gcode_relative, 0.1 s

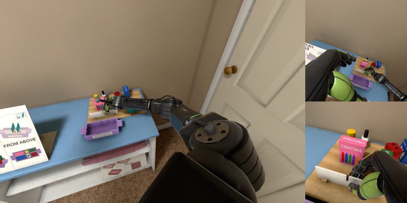R 677 -296 810, 32 38 -87, 81 -58 5, 9, tips 15 34 124, 24 57 126, 6 58 125, -10 40 66, -22 39 59. L 440 82 1376, -12 -77 -62, -99 7 11, 96, tips 15 12 123, 21 -106 124, 4 -106 125, -13 -107 122, -28 -104 102. Base. Head -50 43. Camera 77 -64 1417, 47 -57 -68, -77 -64 0

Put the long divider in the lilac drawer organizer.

T1 G91 G1 X0.0 Y0.0 Z0.0 A0.0 B0.0 C0.0 S0.0
T1 M100 (index) 0.4 -2.9 0.0
T1 M100 (middle) -0.1 -2.0 -0.1
